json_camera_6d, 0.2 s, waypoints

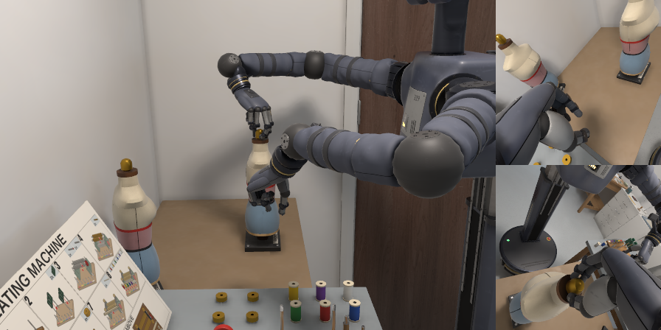R 34 -94 1422, 4 96 29, 67 19 -72, 19, tips 15 30 124, 24 65 125, 7 64 125, -10 40 62, -20 39 56. L 62 99 1106, 19 86 48, 81 14 -57, 10, tips 14 -29 124, 15 -65 126, 6 -44 74, -10 -40 66, -21 -39 60. Base. Camera 680, -3 -96 -29
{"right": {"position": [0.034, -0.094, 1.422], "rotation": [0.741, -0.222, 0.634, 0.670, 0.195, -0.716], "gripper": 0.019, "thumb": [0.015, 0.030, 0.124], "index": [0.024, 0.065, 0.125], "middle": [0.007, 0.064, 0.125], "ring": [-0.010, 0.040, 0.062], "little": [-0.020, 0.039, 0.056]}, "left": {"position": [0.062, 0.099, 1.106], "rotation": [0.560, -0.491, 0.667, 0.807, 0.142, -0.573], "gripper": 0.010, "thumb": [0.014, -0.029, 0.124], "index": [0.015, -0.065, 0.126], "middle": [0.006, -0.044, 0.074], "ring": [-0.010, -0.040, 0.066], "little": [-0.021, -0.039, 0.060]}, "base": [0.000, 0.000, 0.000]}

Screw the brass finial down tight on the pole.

{"right": {"position": [0.034, -0.093, 1.422], "rotation": [0.911, -0.144, 0.387, 0.412, 0.256, -0.874], "gripper": 0.004, "thumb": [0.019, 0.059, 0.112], "index": [0.022, 0.050, 0.120], "middle": [0.006, 0.049, 0.118], "ring": [-0.010, 0.040, 0.059], "little": [-0.020, 0.039, 0.055]}, "left": {"position": [0.062, 0.098, 1.106], "rotation": [0.560, -0.491, 0.667, 0.807, 0.142, -0.573], "gripper": 0.010, "thumb": [0.014, -0.029, 0.124], "index": [0.015, -0.065, 0.126], "middle": [0.006, -0.044, 0.074], "ring": [-0.010, -0.040, 0.066], "little": [-0.022, -0.039, 0.059]}, "base": [0.000, 0.000, 0.000]}
